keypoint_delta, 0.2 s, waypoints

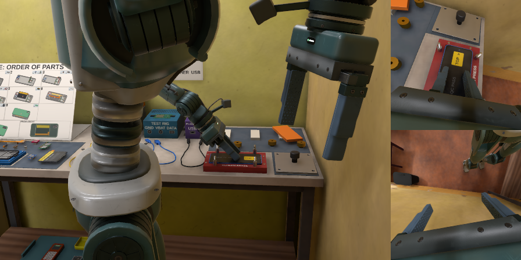R 134 163 455, -17 99 -2, -21 -2 98, 110. L 109 464 1107, 67 74 -9, -13 0 -99, 34. Base. Camera 500, -1 33 94, 100 3 0

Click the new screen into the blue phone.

R501500501500499500501499500 L503493501497501499497502500 B500500500
